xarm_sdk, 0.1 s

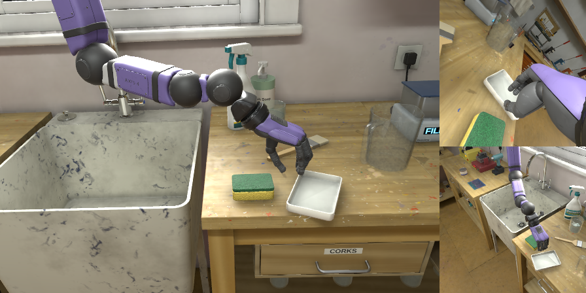R 489 -166 73, 14 -7 -99, 99 -8 15, 21, tips 15 30 122, 21 66 123, 4 66 123, -12 67 120, -28 68 108. Base. Camera 353 -836 488, -3 88 -47, 100 1 -4
arm.set_servo_cartesian([488.7, -166.0, 73.0, 171.5, 3.3, 85.0])
arm.set_gripper_position(192)
arm.move_thumb(14.6, 29.8, 122.3)
arm.move_index(20.8, 66.0, 123.0)
arm.move_middle(4.0, 65.6, 122.8)
arm.move_ring(-12.4, 66.8, 119.7)
arm.move_little(-27.7, 68.4, 107.9)
base.move(0.0, 0.0, 0.0)

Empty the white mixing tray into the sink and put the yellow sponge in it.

arm.set_servo_cartesian([493.0, -164.8, 66.3, 171.5, 3.3, 84.8])
arm.set_gripper_position(193)
arm.move_thumb(14.6, 29.5, 122.4)
arm.move_index(20.6, 66.2, 122.9)
arm.move_middle(4.1, 65.8, 122.9)
arm.move_ring(-12.5, 67.2, 118.9)
arm.move_little(-27.6, 68.0, 107.6)
